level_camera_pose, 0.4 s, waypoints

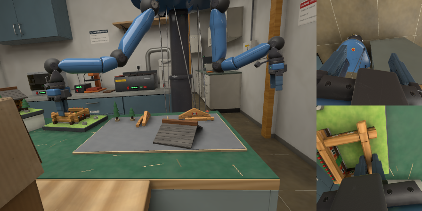R -482 194 798, 0 100 0, -29 0 -96, 15. L 623 161 901, 6 100 -6, -36 -4 -93, 94. Base. Camera 271, -2 23 97, 100 7 0
R379549450500600500471500404015 L656540475506600494464496407094 B500500500

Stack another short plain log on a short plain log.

R379548450500600500472500404026 B501499500
